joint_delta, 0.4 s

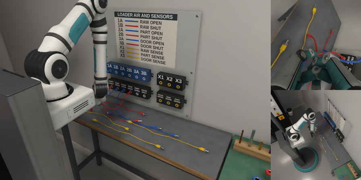R joints -5 51 139 -48 -54 63, 428 185 1018, 38 63 -67, 92 -32 23, 15, tips 0 -9 147, -14 4 120, 15 22 108, -5 9 148, 20 7 92. Torso joints 933. Base. Camera -322 -642 1646, 73 51 -46, 55 -83 -4

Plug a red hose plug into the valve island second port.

R464493515489495488485t500503498i499501498m500500500r502496498l500500502 B500500500
